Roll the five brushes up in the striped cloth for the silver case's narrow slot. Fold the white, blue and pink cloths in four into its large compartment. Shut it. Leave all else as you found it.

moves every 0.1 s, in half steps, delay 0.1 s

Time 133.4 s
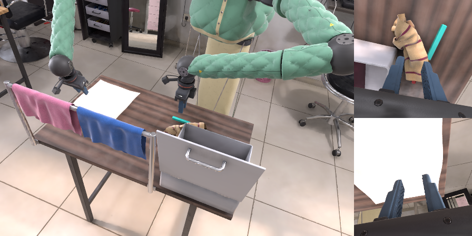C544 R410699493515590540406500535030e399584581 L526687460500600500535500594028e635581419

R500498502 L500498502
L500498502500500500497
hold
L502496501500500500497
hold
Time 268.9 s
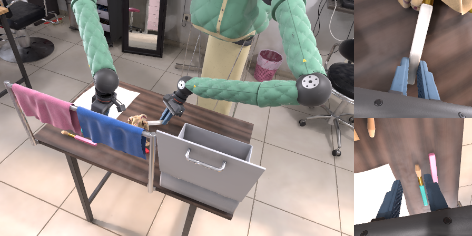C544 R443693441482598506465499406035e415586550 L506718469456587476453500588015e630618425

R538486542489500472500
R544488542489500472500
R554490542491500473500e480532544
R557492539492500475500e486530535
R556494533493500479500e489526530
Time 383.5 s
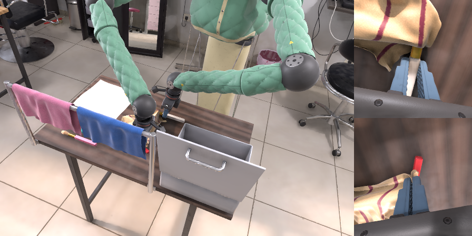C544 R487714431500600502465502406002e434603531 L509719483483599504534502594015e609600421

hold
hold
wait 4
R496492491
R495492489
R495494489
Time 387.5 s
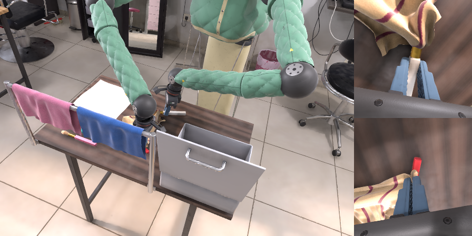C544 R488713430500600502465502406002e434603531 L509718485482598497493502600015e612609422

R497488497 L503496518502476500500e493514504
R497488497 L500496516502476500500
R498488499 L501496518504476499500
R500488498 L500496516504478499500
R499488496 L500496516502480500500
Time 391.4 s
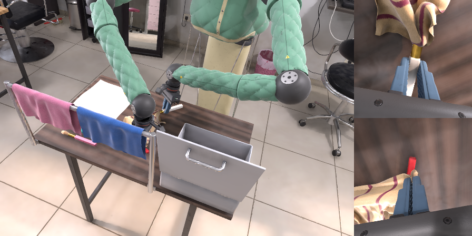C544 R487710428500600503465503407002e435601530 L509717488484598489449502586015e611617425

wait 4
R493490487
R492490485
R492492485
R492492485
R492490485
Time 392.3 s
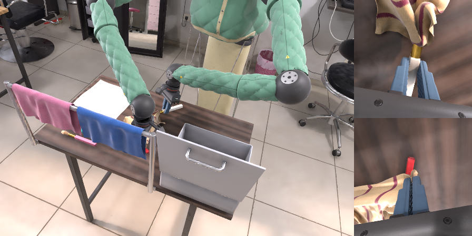C544 R487710428500600503465503407002e435601529 L509716487484598488449502586015e611617425

hold
hold
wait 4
R494490485
R494490483
R492490484
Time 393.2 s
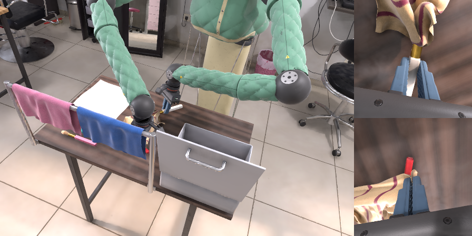C544 R486710427501600504465503407002e435601529 L508716487484598488449502586015e611617425

R492490484
hold
R494490485
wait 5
R492490484
R491488482
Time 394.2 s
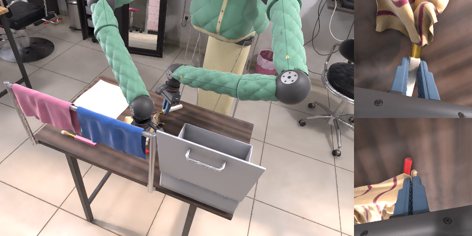C544 R486710426501600504465504407002e436602529 L508716487484598488449503586015e611617425

R491488480
hold
R493490481
hold
hold
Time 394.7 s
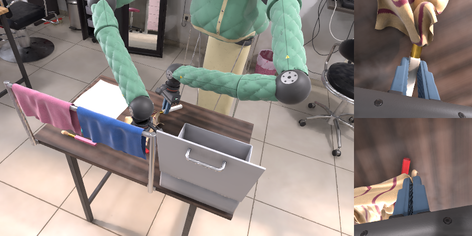C544 R486710425501600504465504407003e436602528 L508716487484598487449503586015e611617425

hold
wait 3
R491488482
R491488480
R491488480
R491488480 L507500527
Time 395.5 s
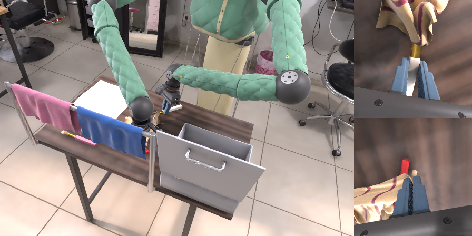C544 R486710425501600504464504407003e437602528 L508716486484598487448503586015e611617425

R491488480
hold
hold
hold
hold
hold
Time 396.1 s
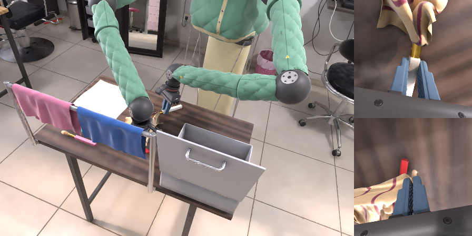C544 R486710424501600505465505407003e437602528 L508716486484598487448503586015e611617425

R489488480
R488488478
R490488476
R490488476
hold
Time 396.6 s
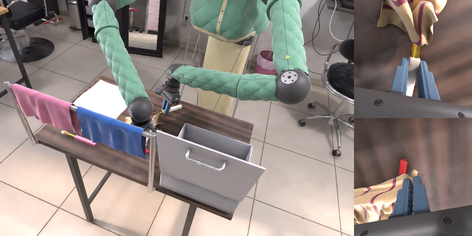C544 R486710424501600505465505407004e438603527 L508716486484598487448503585015e611617425

hold
hold
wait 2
R488488476
R487488474
R487486472
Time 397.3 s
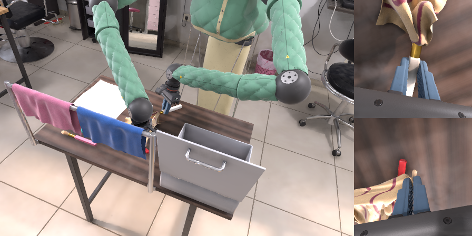C544 R485710423501600505465506407004e438603527 L508716486484598487448503585015e611617425

R487486472
hold
hold
hold
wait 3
R487486474
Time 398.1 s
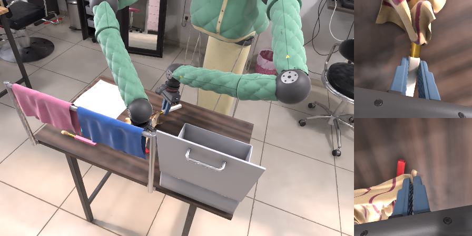C544 R485710423501600506464506407004e439603527 L508716486484598487448503585016e611617425

R486486470
R486486470
R490490478
R494490485
hold
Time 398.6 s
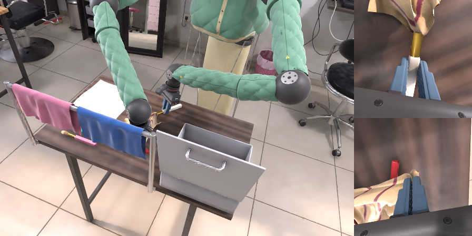C544 R484709420501600504465504406002e439603526 L509716487485598488448502585016e611617425

hold
hold
hold
hold
hold
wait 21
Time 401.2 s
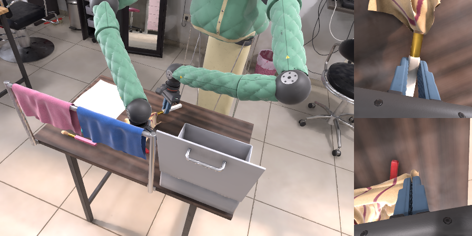C544 R484709420500600503465503406002e439603526 L509716487485598488448502585016e611617425

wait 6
L504500524
L505500526
L507500527
L507500529
hold
hold
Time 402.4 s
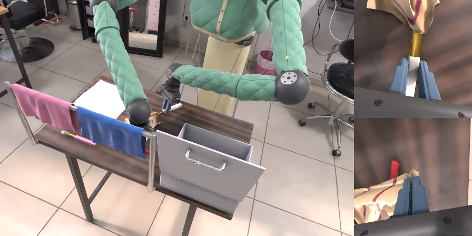C544 R484709420500600504465504406002e439603526 L509716488485598488448502585016e611617425

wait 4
L506500525
L507500527
L507500529
L507500529e492498500
R495492487e512504491
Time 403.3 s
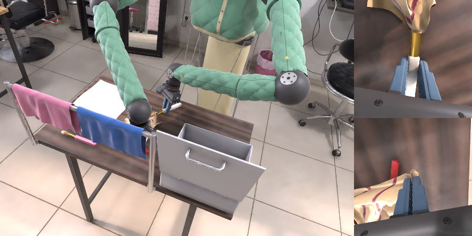C544 R484709420500600504465504406002e439603526 L509716489485598488448502585017e611618425

hold
hold
hold
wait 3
L505498528
L505498530
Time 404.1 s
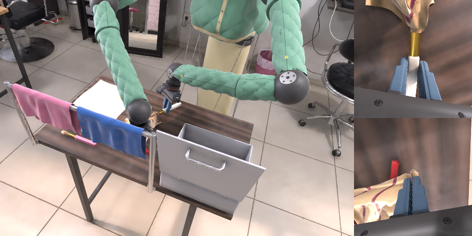C544 R484709420500600504465504406002e439602526 L509716489485598488448502585018e610617425

L507500529
L507500529
hold
hold
hold
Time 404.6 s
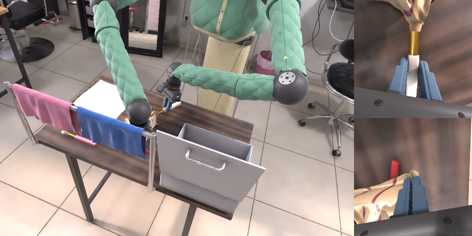C544 R484709420500600504465504406002e439602526 L509716491485598488448502585018e610618425

hold
hold
hold
hold
hold
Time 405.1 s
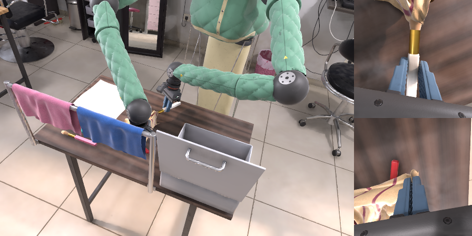C544 R484709420500600504465504406002e439602526 L509716491485598488448502585018e610618425

hold
hold
hold
hold
hold
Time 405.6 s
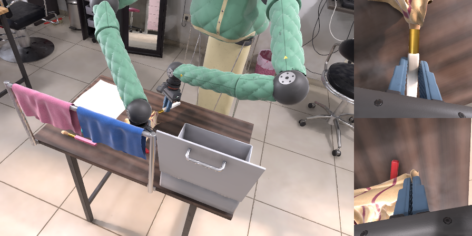C544 R484709420500600504465504406002e439602526 L509716491485598488448502585018e610618425

hold
L506500523
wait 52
L505500526508502498500
L501500529508492498500
L497500530506486499500
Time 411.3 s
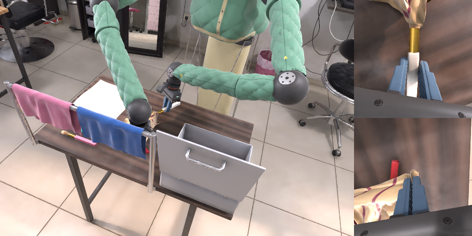C544 R484709420500600504465504406002e439602526 L509716491485598488446502584018e610618425

L498500532506482499500
L498500532506482499500
L496500532506482500500e485518508
L498500532506486499500
L501500529506492499500
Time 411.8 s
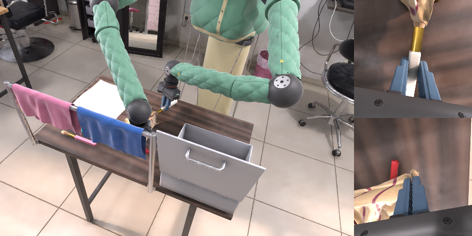C544 R484709420500600504465504406002e439602526 L508716492487598485431502572016e607623427

L503500526
hold
L504498524506506499500
hold
hold
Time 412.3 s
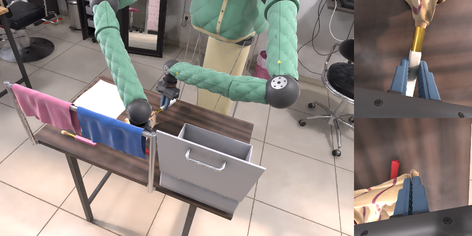C544 R484709420500600504465504406002e439602526 L507717493488598484425502566015e606624427

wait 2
L506500525
L507500529
L507498529
L505498530
L505498530
hold
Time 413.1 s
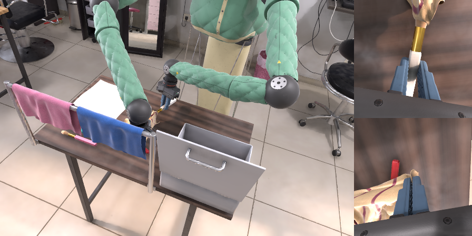C544 R484709421500600504465504406002e439602526 L507716494488598484424502565015e606625428

hold
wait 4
L507500529
L508500531
L508500531
L506500533
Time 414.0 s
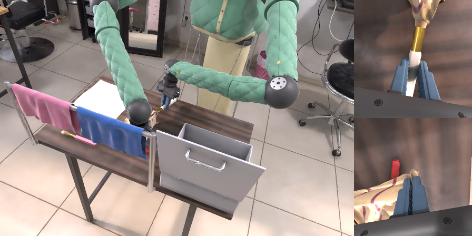C544 R484709421501600505465505406002e439602526 L507716495488598483424502565015e606625428

hold
hold
hold
hold
hold
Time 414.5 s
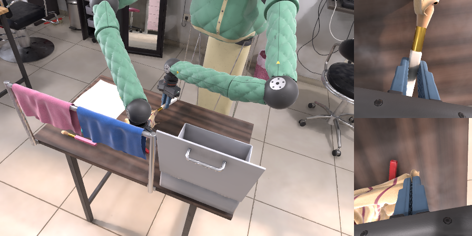C544 R484709420500600503465503406002e439602526 L508717497488598485425501566015e605625428

hold
L505498519
L506498523
hold
L505500526
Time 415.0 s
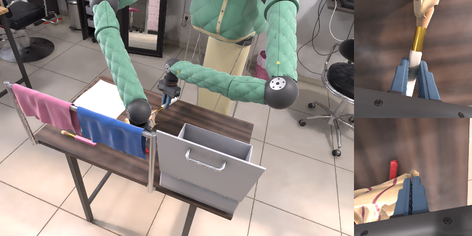C544 R484709420500600503465503406002e439602526 L508716497488598484425502566015e605625428

hold
hold
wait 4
L506500525
L507500527
L507500529
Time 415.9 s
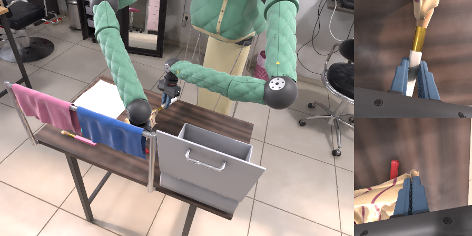C544 R484709420500600504465504406002e439602526 L508716497488598484425502566015e605626428

L507498529
hold
hold
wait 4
L507500527
L508500531
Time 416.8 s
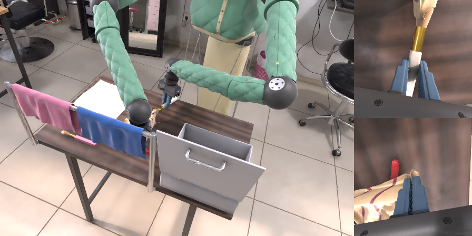C544 R484709420500600504465504406002e439602526 L508716498488598484424502565015e605626428

L508500533
hold
L505500530
hold
hold
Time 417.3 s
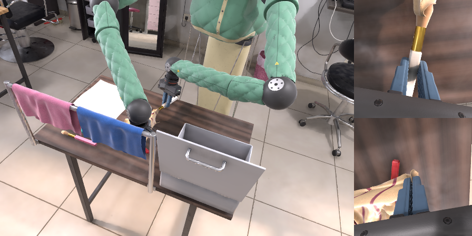C544 R484709421500600504465504406002e439602526 L509716499488598484424502565015e605627429

hold
hold
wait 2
L507498527
L507498529
L508500531
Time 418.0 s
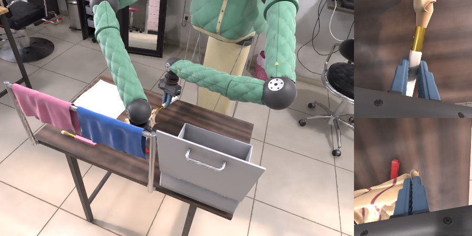C544 R484709420500600504465504406002e439602526 L509717499488598484424502565015e605627429

hold
L505500530
L505498528
hold
hold
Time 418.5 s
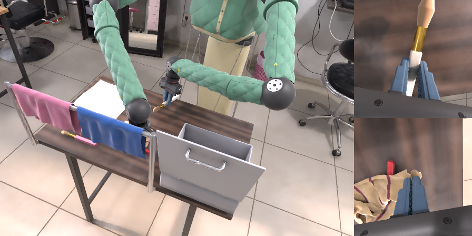C544 R483708418500600501465501406002e439602526 L510717503488598487426500568015e604628429

hold
hold
hold
L504492499500504500500
L508488498500510500500
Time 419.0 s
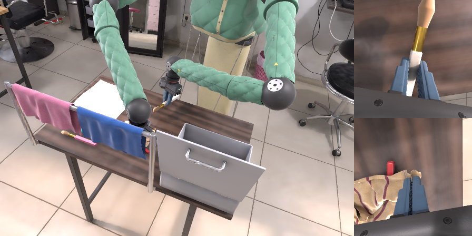C544 R483708418500600500465500406002e439602526 L510717503488599487427500568015e605628429

L511482495500516500500e512472489
L515480492500522500500e515466486
L519476487500526500500e525460483
L527476483500528500500
L532478479500530500500
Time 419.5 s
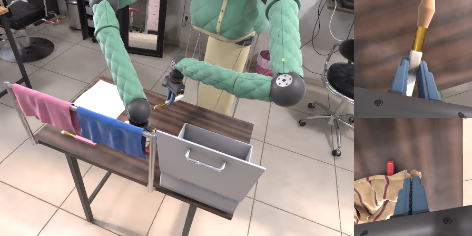C544 R483708418500600500465500406002e439602526 L514712500486598490440500580015e609621426

L537480476500532500500
L539480476500532498500
L541484475500534498500e550452485
L544488472500534500500e553450489
L547490467500534500500e563452490
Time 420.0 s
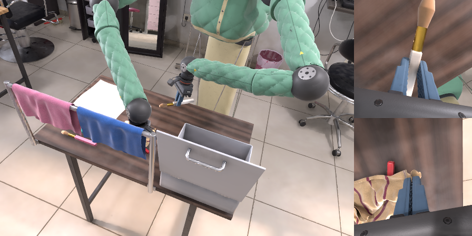C544 R483708418500600500465500406002e439602526 L524708493484598494467500594015e621610422

L551492466500532500500
L557498463500532498500
L569500454500532498500
L579502447500532500500e597456508
L585504443500532500500e607460514
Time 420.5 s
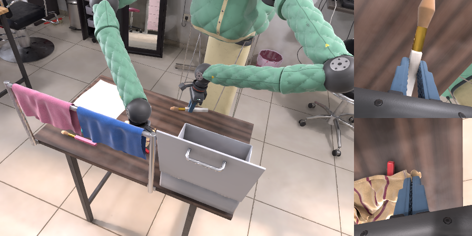C544 R483708418500600500465500406002e439602526 L540707482483599500497500600015e642599421

L587506443500532498500e616480524
L583510446500530498500e611492529
L571510455500528500500e590498531
L552512468500526500500e564506525
L540512477498522499500e543502516
